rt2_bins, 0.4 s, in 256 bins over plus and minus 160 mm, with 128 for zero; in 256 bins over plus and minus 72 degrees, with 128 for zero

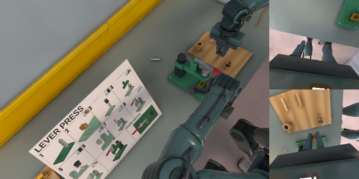R 415 -151 112, 0 0 -100, -100 1 0, 14. L 290 115 120, -1 0 -100, -1 -100 0, 60. Base. Camera 230 442 852, 41 -29 -87, -74 -66 -13

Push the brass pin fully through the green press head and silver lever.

0 154 166 163 128 128 128 255 128 128 128 128 128 128 116 128 128 128
